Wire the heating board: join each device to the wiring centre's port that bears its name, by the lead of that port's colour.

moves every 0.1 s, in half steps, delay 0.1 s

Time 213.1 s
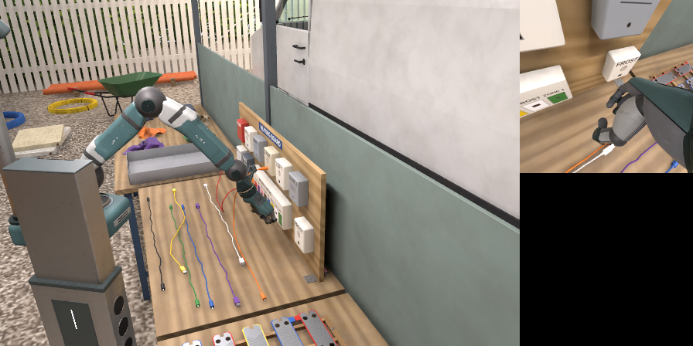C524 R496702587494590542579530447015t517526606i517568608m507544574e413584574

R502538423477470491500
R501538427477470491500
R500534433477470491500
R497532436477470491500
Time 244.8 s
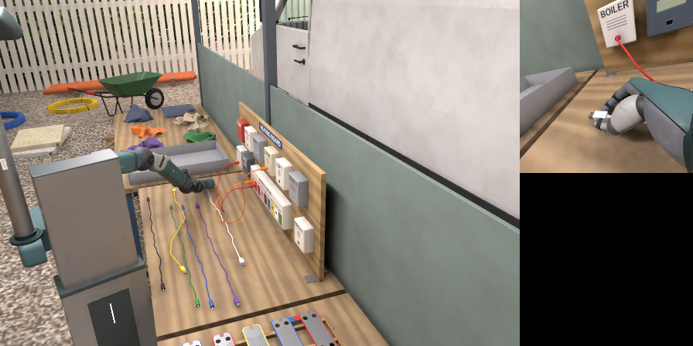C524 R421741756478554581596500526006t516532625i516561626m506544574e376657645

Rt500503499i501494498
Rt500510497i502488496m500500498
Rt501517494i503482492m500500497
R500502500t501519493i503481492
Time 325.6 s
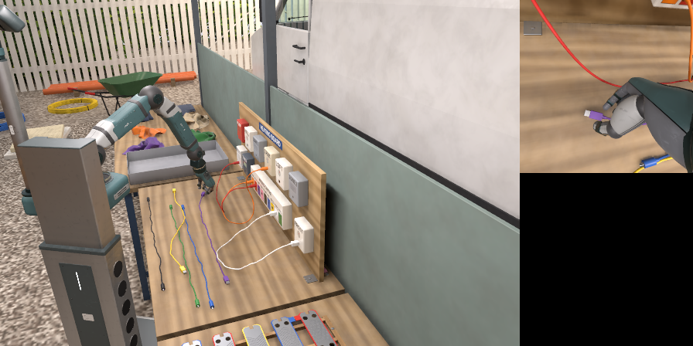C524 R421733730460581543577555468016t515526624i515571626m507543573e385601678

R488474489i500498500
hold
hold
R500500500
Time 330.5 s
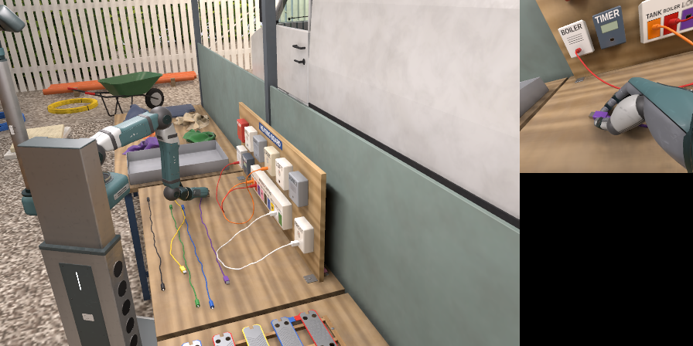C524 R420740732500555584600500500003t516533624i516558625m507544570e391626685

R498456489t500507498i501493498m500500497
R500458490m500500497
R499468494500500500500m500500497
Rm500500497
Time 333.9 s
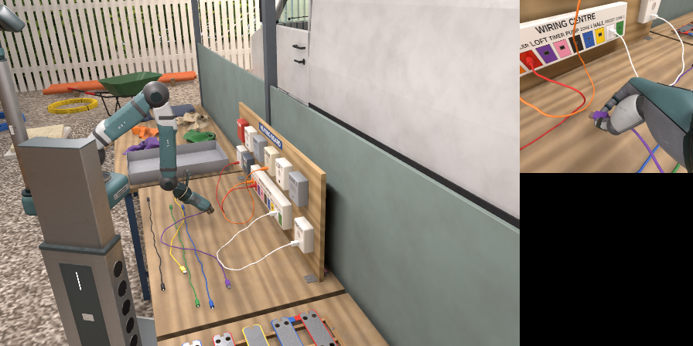C524 R437724656522575563577526442005t516532624i516559625m507545562e401591639

R500500498 B500500508
R501500494500502500500 B500500509
R504498491 B500500509
R507498487500504500500 B500500511
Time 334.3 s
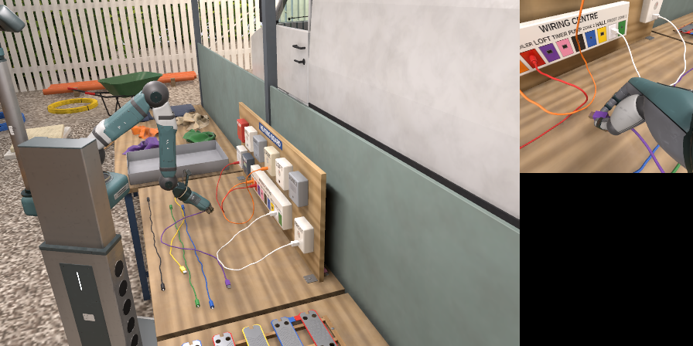C524 R436724658521575563578526443005t516532624i516559625m507545562e401591639

R507500485500504500500 B500500512
R507500485500504500500 B500500514
R508500483500504500500 B500500515
R509500479500506500500 B500500516
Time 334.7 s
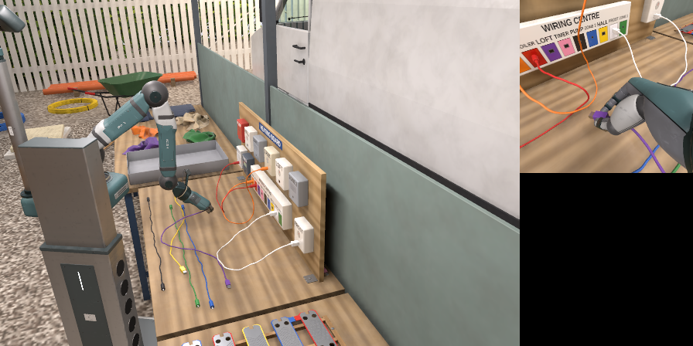C524 R436723659520575563578526444005t516532624i516559625m507545562e400591640

R509500477500506500500 B500500517
R511500476500506500500 B500500518
R511500476500506500500 B500500520
R512500474500508500500 B500500521
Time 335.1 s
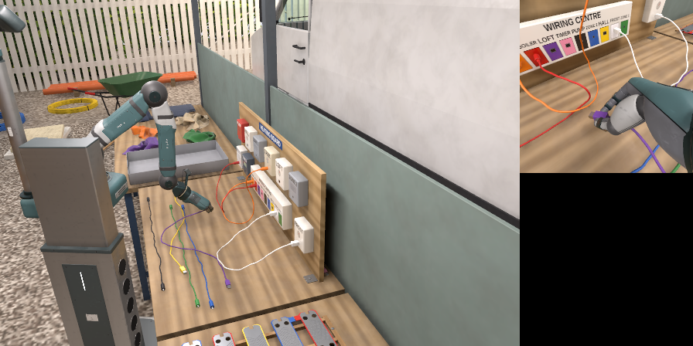C524 R435724660520575563579526444005t516532624i516559625m507545562e399591641

R512500472500508500500 B500500521
R513500468500508500500 B500500522
R515500466500508500500 B500500522
R515500466500510500500 B500500523
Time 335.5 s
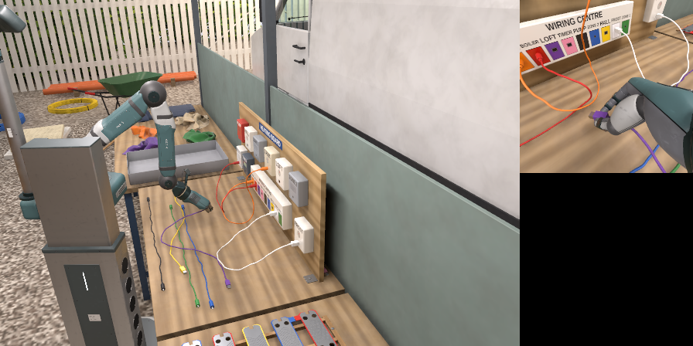C524 R435724660520575563579526444005t516532624i516559625m507545562e398591641

R515500466500510500500 B500500524
R513500466498508500500 B500500525
R514500464498508500500 B500500525
R516498463500510500500 B500500525
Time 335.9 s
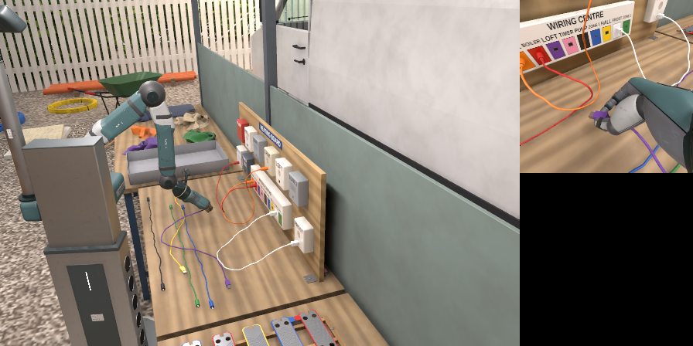C524 R435724661519575563579526445005t516532624i516559625m507545562e397591641

R518498463500512500500 B500500525
R518500463500510500500 B500500525
R519500461500510500500 B500500525
R517500461500510500500 B500500526
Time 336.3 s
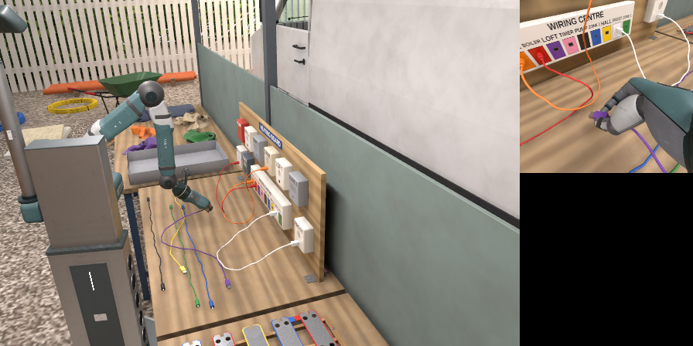C524 R435724661519575563579526445005t516532624i516559625m507545562e396591641

R516500463500510500500 B500500526
R516500463500510500500 B500500525
R519500461500510500500 B500500524
R519500461500510500500 B500500524
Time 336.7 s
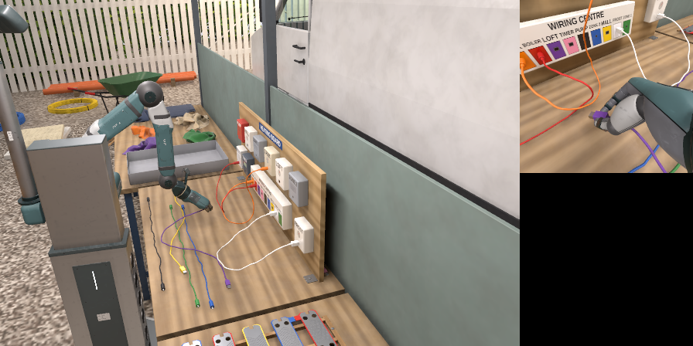C524 R435723661520575563579526445005t516532624i516559625m507545562e395591641

R516500463500510500500 B500500524
R516500463500510500500 B500500523
R516500463500510500500 B500500522
R516500465500510500500 B500500521
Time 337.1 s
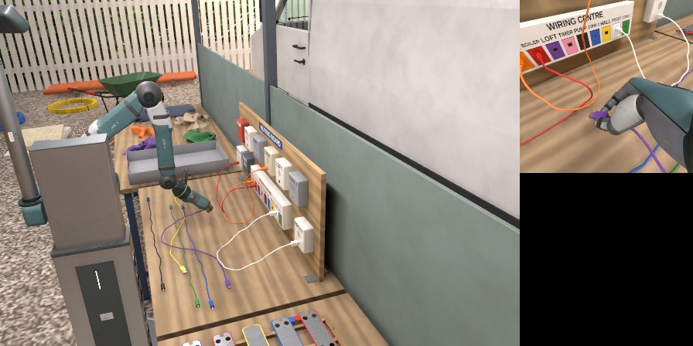C524 R435724661520575563579526444005t516532624i516559625m507545562e394591640

R515500466498510500500 B500500521
R515500466498508500500 B500500520
R513500468498508500500 B500500519
R513500470500508500500 B500500517
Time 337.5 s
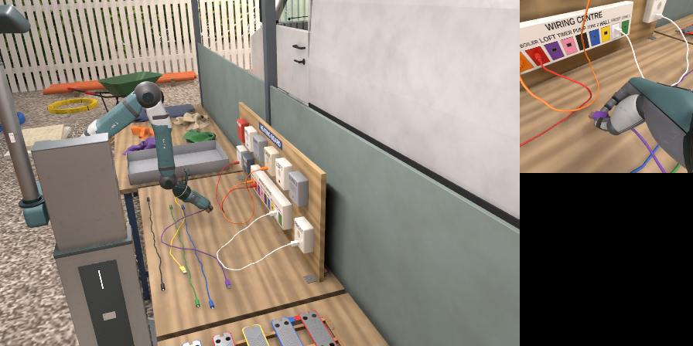C524 R435724660520575563579526444005t516532624i516559625m507545562e393591640

R513500470500508500500 B500500516
R512500472500508500500 B500500516
R512500474500508500500 B500500515
R509500477500506500500 B500500513
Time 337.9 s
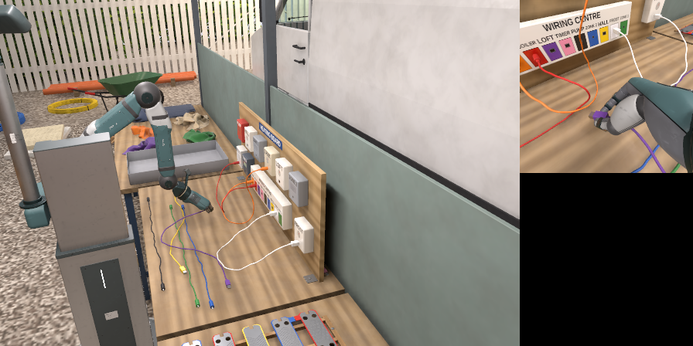C524 R436724659520575563578526443005t516532624i516559625m507545562e393591639

R509500477500506500500 B500500511
R509498477500506500500 B500500510
R508498481 B500500509
R507500485500504500500 B500500507
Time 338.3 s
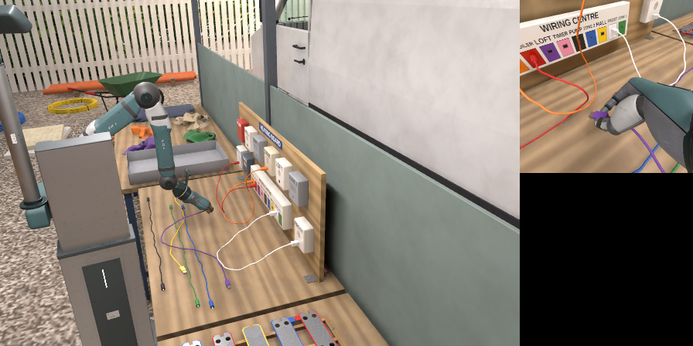C524 R436723658521575563578526443005t516532624i516559625m507545562e392591638

R507500487500504500500 B500500506
R505500487 B500500504
R504500491500502500500 B500500503
R504500493500502500500
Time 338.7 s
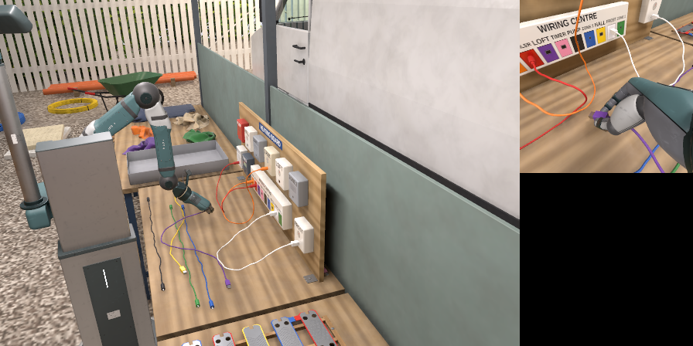C524 R437723657521575562577526442005t516532624i516559625m507545562e392591638

R504500493
hold
R501500496500502500500
hold
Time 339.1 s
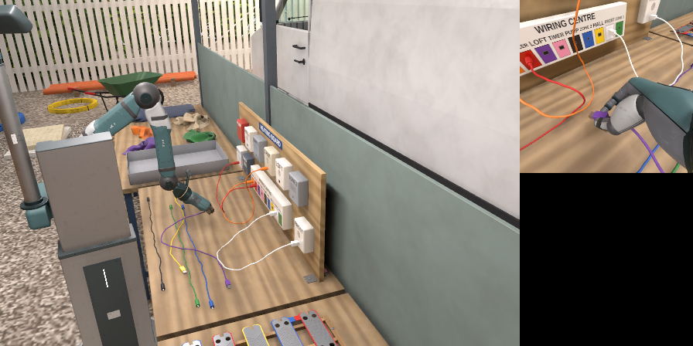C524 R437724656522575562577526441005t516532624i516559625m507545562e392591637

hold
hold
B502500500
B509500500
B520500500
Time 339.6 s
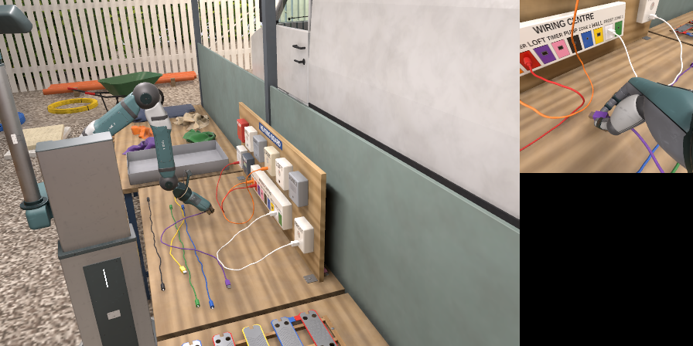C524 R437724656522575562576526441005t516532624i516559625m507545562e392591637

B533500500
B544500501
B553500501
B560500501
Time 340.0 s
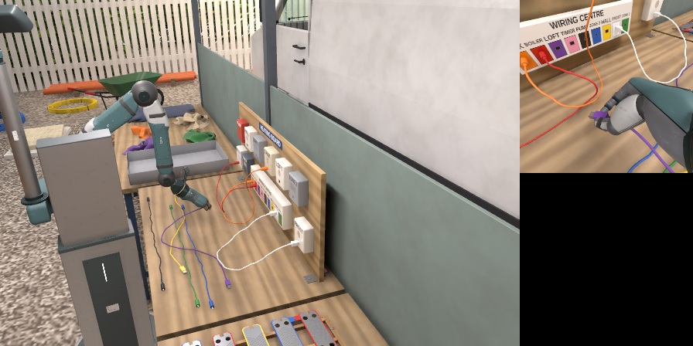C524 R431724670522575562576526441005t516532624i516559625m507545562e385591654

Rt501507498i501491497 B564500500
B566500500
B566500500
B564500500
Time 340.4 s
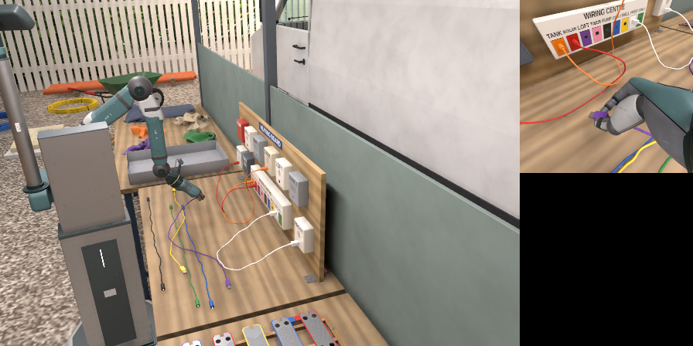C524 R422724692522575562576526441005t516532624i516558625m507545562e377591673

B559500500
B551500501
B542500501
B531500500
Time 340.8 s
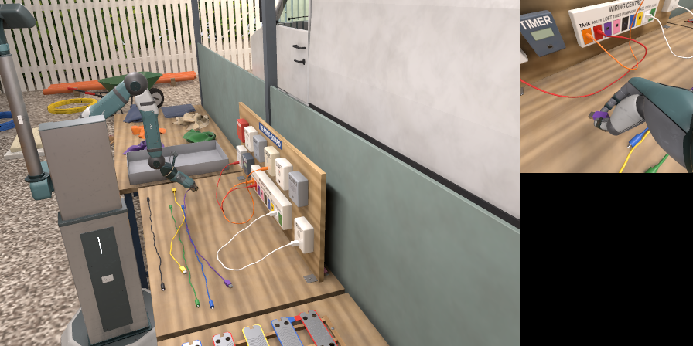C524 R411724716522575562577526441005t516532624i516558625m507545562e367591696

B519500500
B508500499
B501500494
B499500483
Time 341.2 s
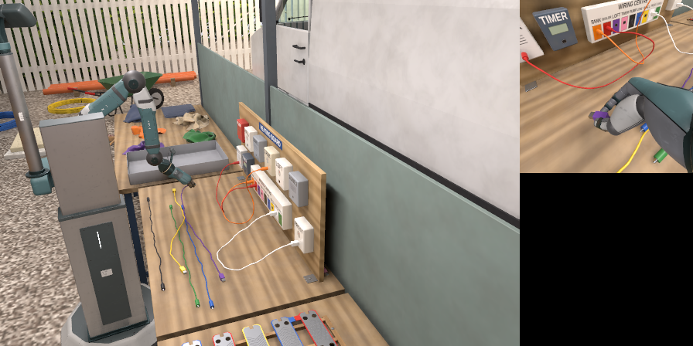C524 R408724724522575562576526441005t516532624i516558625m507545562e364591704

B499500471
R500500500 B500500460
B500500450
R500500498 B500500441
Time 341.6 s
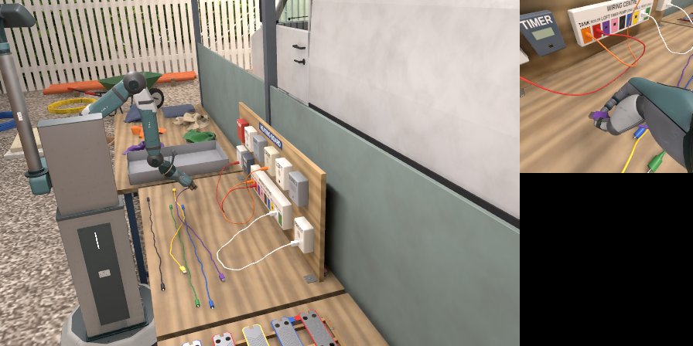C524 R411724716527575560572526436005t516532624i516558625m507545562e365591700

B500500434
B500500428
B500500424
B500500421
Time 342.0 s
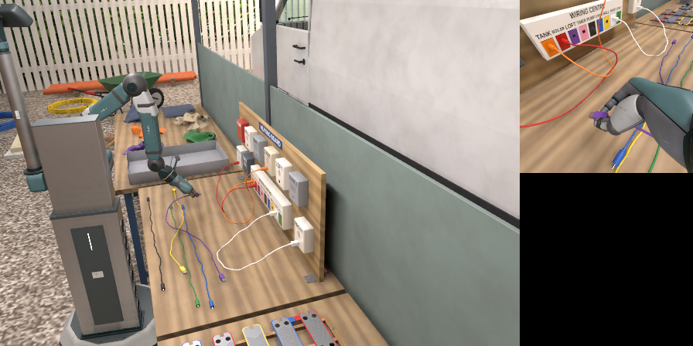C524 R417724694538575554558526423005t517532624i516558625m507545562e369591687

R500500498 B500500419
B500500419
B500500421
B500500425
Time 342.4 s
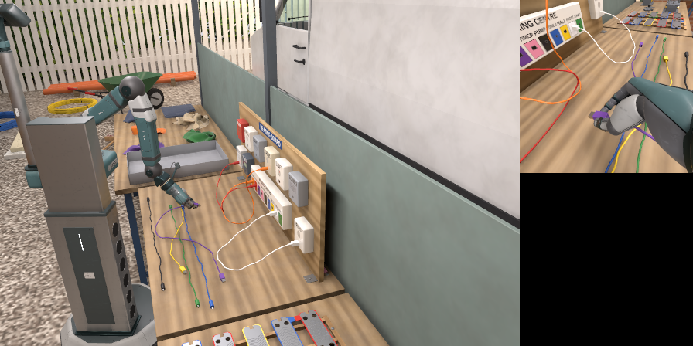C524 R418724667549575544539526412005t517532624i516558625m507545562e370591671

B500500431
B500500438
B500500446
R500498502 B500500455
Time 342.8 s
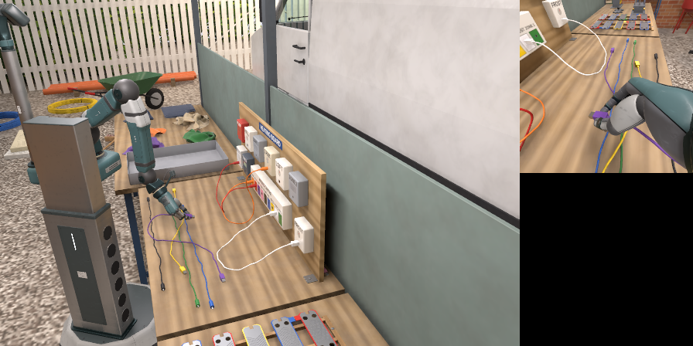C524 R414724643557575533520526405005t517532624i516558625m507545562e367591657

B500500465
B500500476
R500500500 B500500488
R502500502
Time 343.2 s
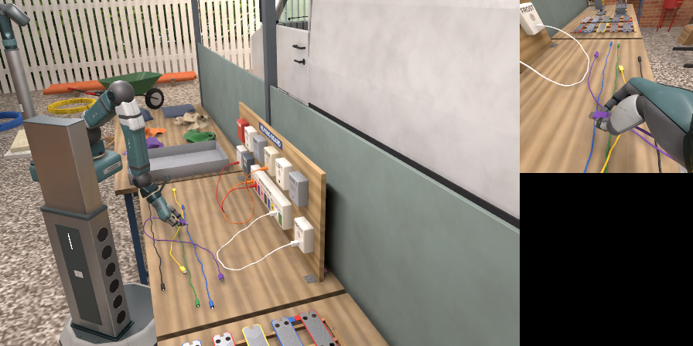C524 R410723631560575526509526404005t517532624i516558625m507545562e365591651

hold
R500500500
hold
hold
R504496501
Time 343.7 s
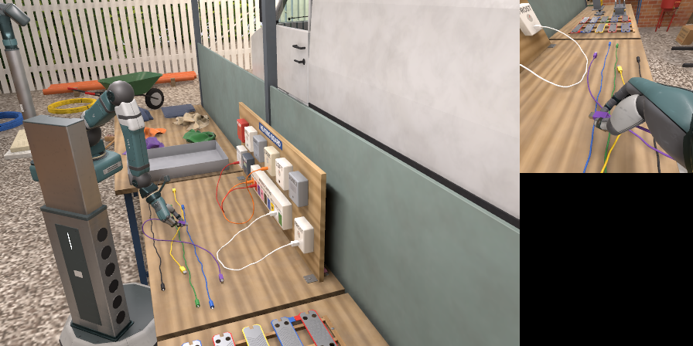C524 R410724631561575526509526404005t517532624i516558625m507545562e365591650

R530476504502496502500
R558454508503490505500
R578448519503486507500
R588452529501482504500
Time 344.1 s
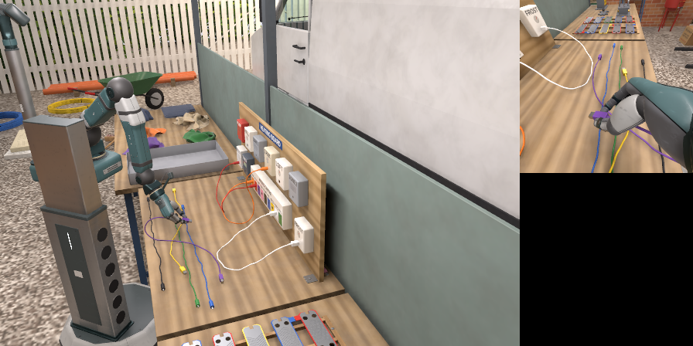C524 R417717632558576530513528405005t517532624i516558625m507545562e363585656

R594458538500482502500t501510498i502490497
R595462545500482500500t501511497i502488496
R593468551500482500500t501513496i502487495
R593474555498482498500t501515495i502485494
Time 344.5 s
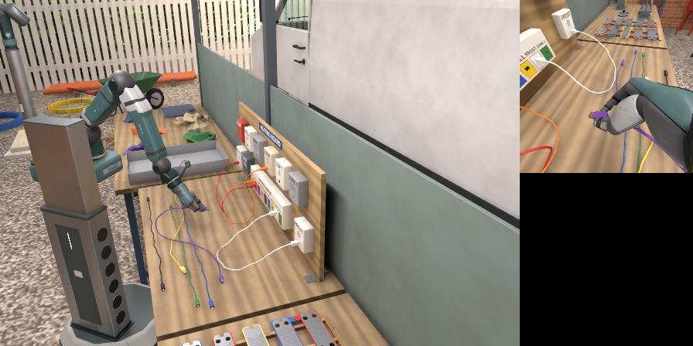C524 R434710639553577536523528407005t517532624i516558625m507545562e364583662

R590482558497482493500t502517494i503483493
R587488563496482489500t502518494i503483493
R586494567495482485500
R581502570494482480500
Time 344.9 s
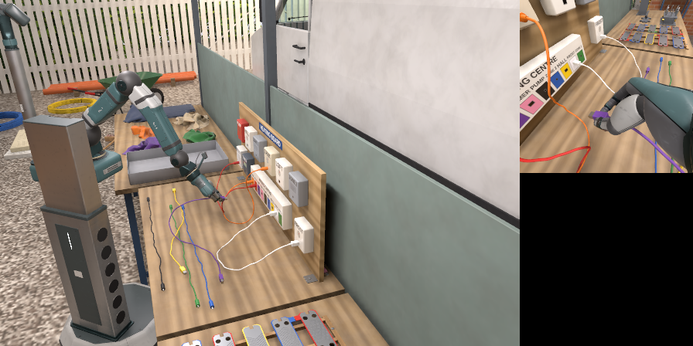C524 R455705653551575542538525411004t517532624i516558625m507545562e371587671

R574514573493484474500
R564522573492484470500
R553530567493486466500
R545532557493488464500
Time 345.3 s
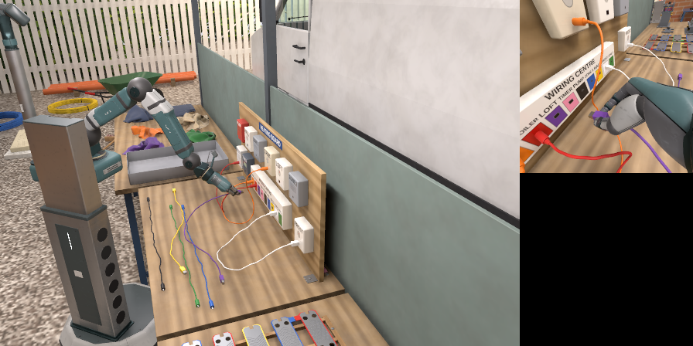C524 R471708668558568545552511415004t517532624i516558625m507545562e380598676

R542528542495492468500
R537520528495494474500
R521510515497496483500
R507502506t501514495i503485494
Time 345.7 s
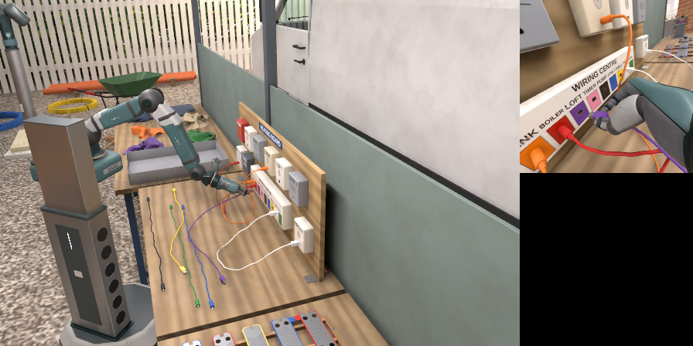C524 R480713676568556546558497419004t517532624i516558625m507545562e387609679

Rt500509498i501491497
Rt500507498i501492497
R500500500
hold
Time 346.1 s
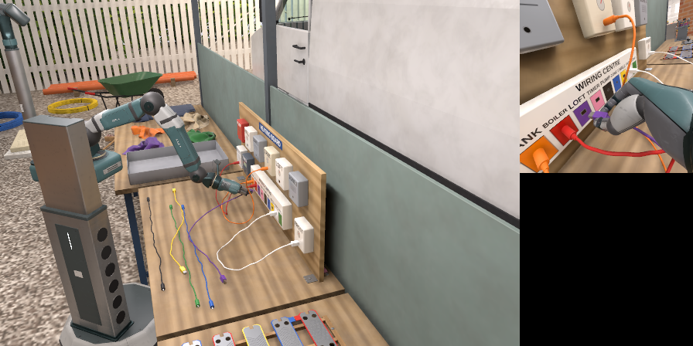C524 R480713676569555547558496419005t517531624i516558625m507545562e387609679

hold
hold
hold
hold
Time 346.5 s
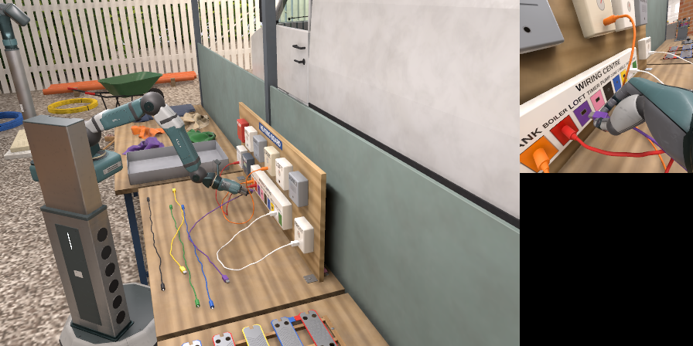C524 R480713676569555547558496419005t517531624i516558625m507545562e387609679

R509496504497498503500
R519494508495496505500
R521494509495496505500
R517496506495496503500
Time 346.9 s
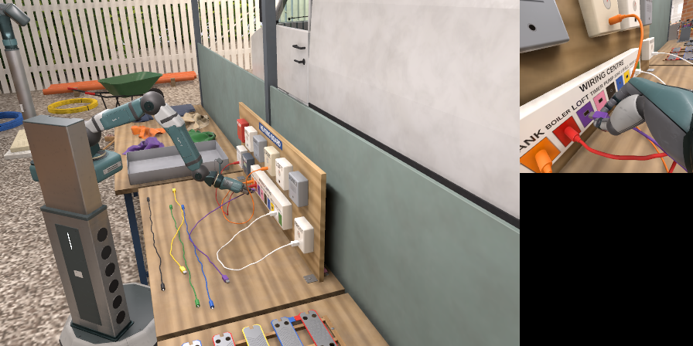C524 R483712677567558547560495420005t517531624i516558625m507545562e387609680

R512500503
R508504502
R506506499
R504504499
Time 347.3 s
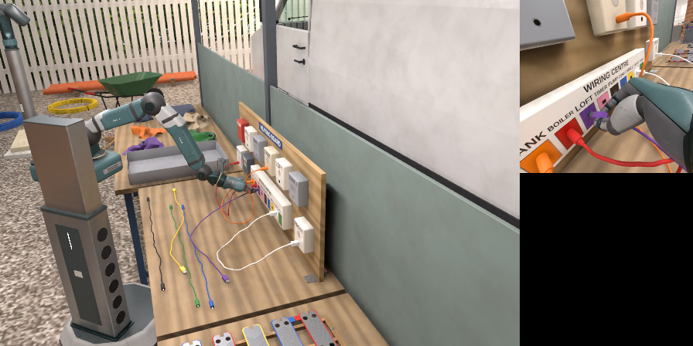C524 R485713678566559547561495421005t517531624i516558625m507545562e387610680

R505502497
R506500499
R506500501
R507500504t501510498
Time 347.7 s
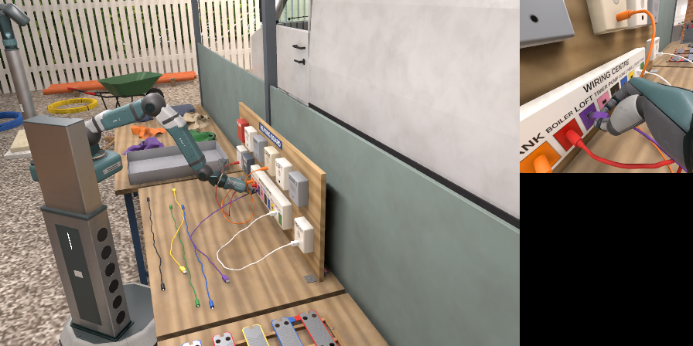C524 R486713678566559547561495421005t516531624i516557625m507545562e387611680

R505500503t501509498i501493498
Rt502511497i501492497
Rt503513496i502490496
Rt503514496i502487496
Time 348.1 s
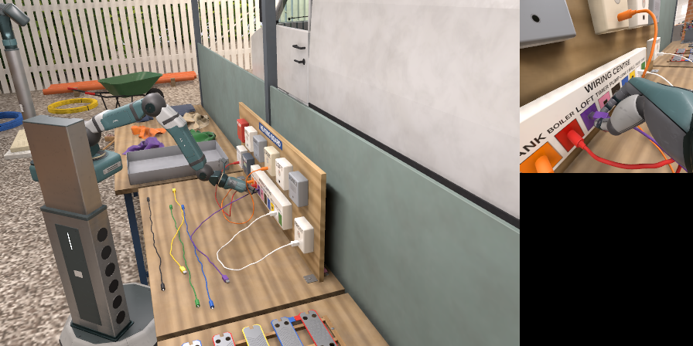C524 R486713678566559547561495421005t516532624i516558625m507545562e387611680

Rt503515496i503486495
Rt503517495i503484494
Rt503518494i503483493
hold
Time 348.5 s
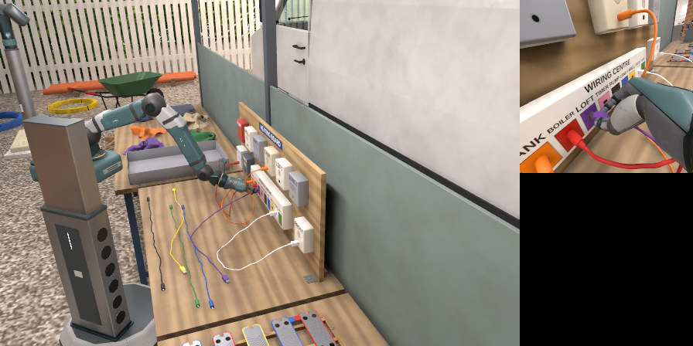C524 R486713678566559547561495421004t516532624i516558625m507545562e387611680

Rt503516495i502485494
Rt503513496i502487495
Rt502511497i501489496
R501498504t502509498i501491497
R501498506500498500500t502508498i501492497
R500500508
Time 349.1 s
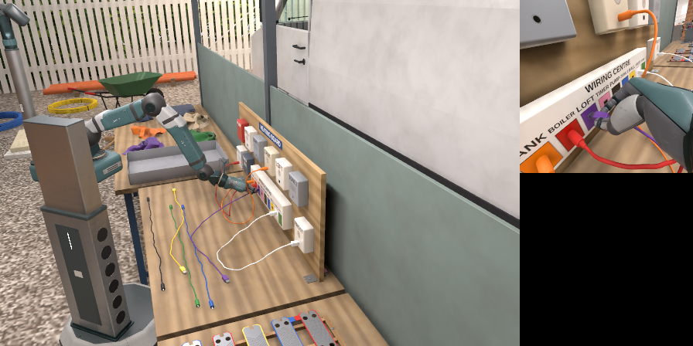C524 R486713678566559547561495421005t516532624i516558625m507545562e387611680

R502500511t502507498i501493498
R502500511
R502500511500498500500m500500501
R503500513t501506499
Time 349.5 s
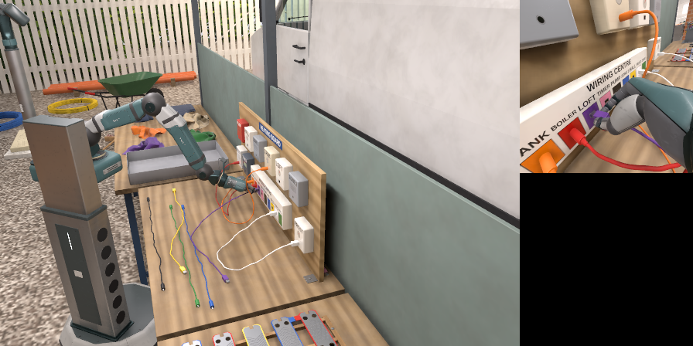C524 R486713679565559547561495421005t517532624i516559625m507545562e387610681

R503500513
R504500511
R506500509i501492498m500500501
Rt500506498
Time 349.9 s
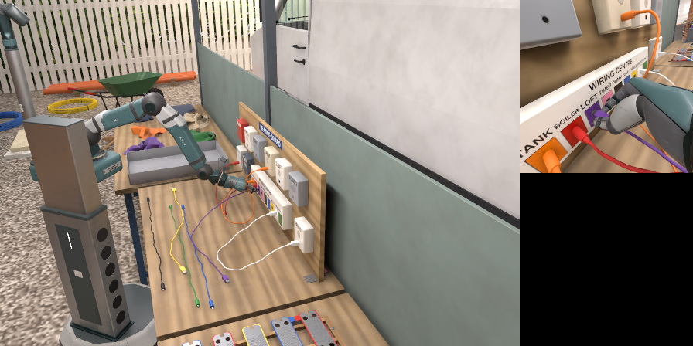C524 R486713680565559548562495422005t517532625i516559625m507545563e387610681

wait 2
Rt500512496i502487495m500499501
R505500507t501519493i504479491
Rt501522492i504476490
R506498509498498500500t501522492m500501499
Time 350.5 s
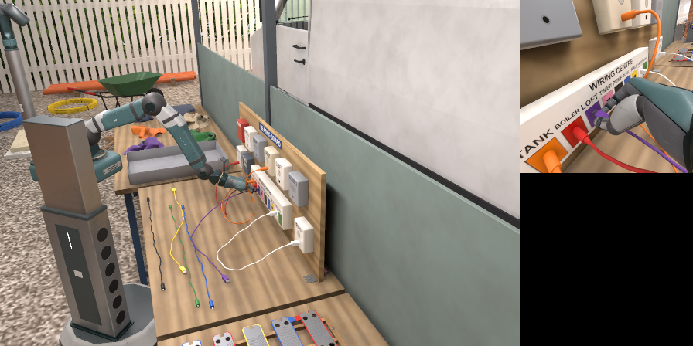C524 R486713680565559548562495422004t517532624i516559625m507544564e387610681

R508502512
R510504512i501476489
R509502514m500500499
R509498514
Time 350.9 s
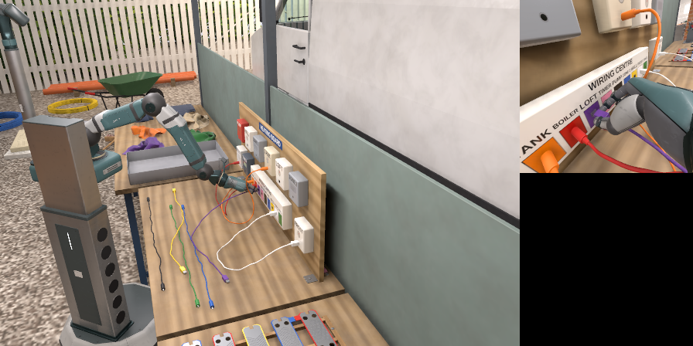C524 R486713680565560547562495422004t518533624i519559626m507545564e388611681

hold
R506498511
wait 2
R503500507t501511497i501487496
R500500502t501500500i500499500
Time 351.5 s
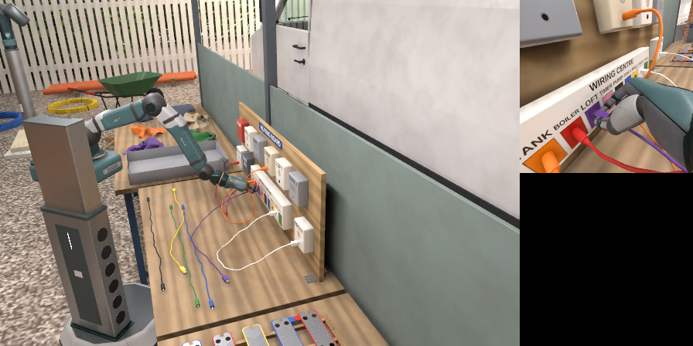C524 R487713680565560548562495422004t517533624i518559626m507545563e388611681

R498500502500500500500t500498500i500502500
Rt499496500i500503500
R500500502
hold
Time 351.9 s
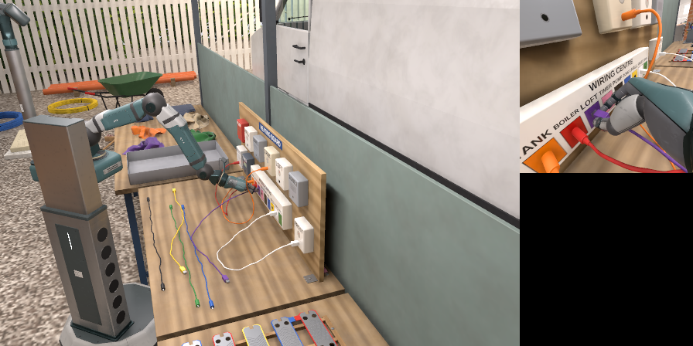C524 R486713680565560547562495422008t518531624i518562626m507545563e387610681

R492500498t500501500i500501500
R482502496t500501500
R477502495500502500500
R477502495
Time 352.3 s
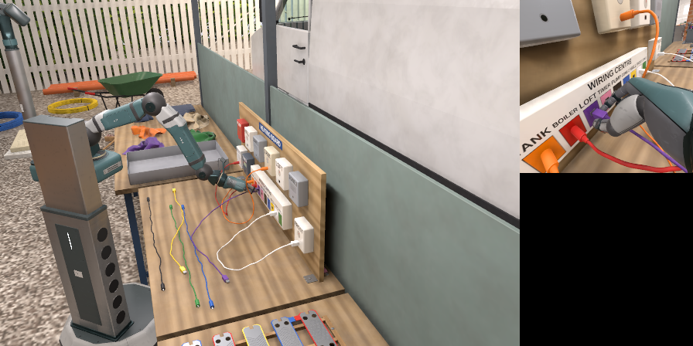C524 R485713680565560547562495422010t517530624i518564626m507545563e387610681

R478500495
R480500498
R488500499
hold
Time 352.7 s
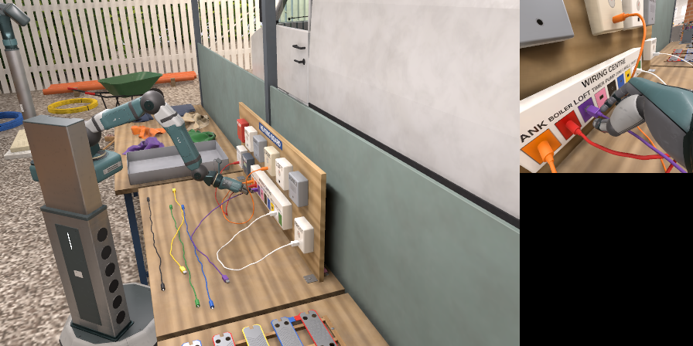C524 R480713678565560547561495421010t517530624i518564626m507545563e386608680

Rt499500500i499501500m500499505
Rt498499500i498501499m500498507
Rt498504500i498494499m499499511
R502500498i498495500
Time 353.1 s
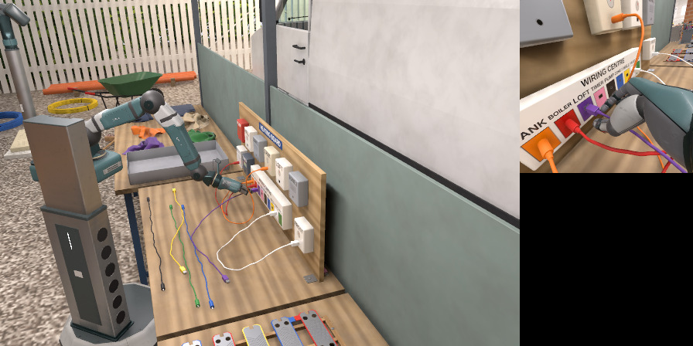C524 R479713678565560546561495421009t517530624i517564626m507544567e386608680

R505500497i499496500
Rt499504500i500495500
Rt500504500i501494500
hold
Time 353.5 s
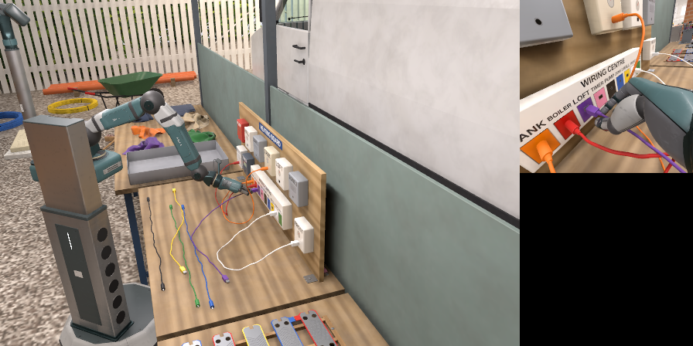C524 R480713678565560546561495421003t515534624i516559626m506544574e386608680

Rt500504500i501494500
Rt500504500i500499499
Rt500505500
R505500503t500506500
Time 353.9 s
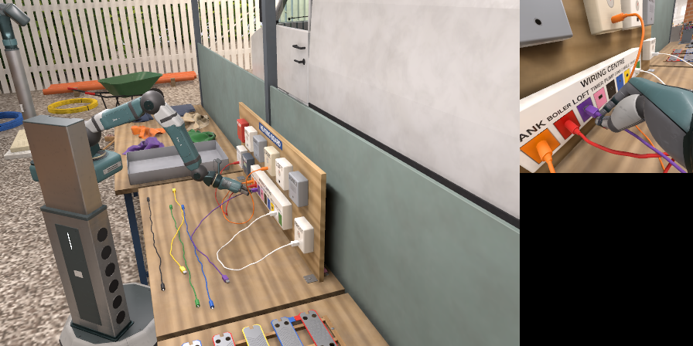C524 R480713678565560546561495421000t515536625i516555627m506544574e386608680

R513500507t500503499i500498499
R516498510t501512496i502487496m500500499
R518498512500498498500t503521492i504479491m501500497
R522498513t504528489i505475488
